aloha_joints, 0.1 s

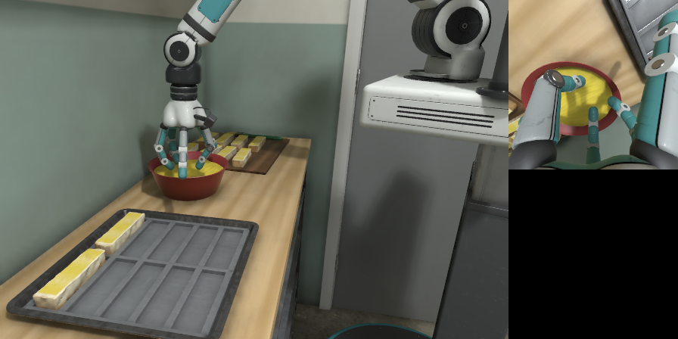R joints -30 43 99 0 37 9, 541 284 920, 2 1 -100, 93 36 2, 50, tips 0 -33 146, 112 -37 130, 20 27 147, -19 26 146, -112 -36 130. Torso joints 764. Base. Camera -24 902 1205, 49 -80 -34, -85 -52 2
[-0.530, 0.742, 1.727, 0.004, 0.646, 0.160, 0.32, 0.000, -0.033, 0.146, 0.112, -0.037, 0.130, 0.020, 0.027, 0.147, -0.019, 0.026, 0.146, -0.112, -0.036, 0.130, 0.764, 0.000, 0.000, 0.000]

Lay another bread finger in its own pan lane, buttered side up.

[-0.438, 0.713, 1.784, -0.003, 0.625, 0.074, 0.31, 0.000, -0.033, 0.146, 0.113, -0.037, 0.130, 0.020, 0.027, 0.147, -0.019, 0.026, 0.146, -0.112, -0.036, 0.129, 0.764, 0.000, 0.000, 0.000]
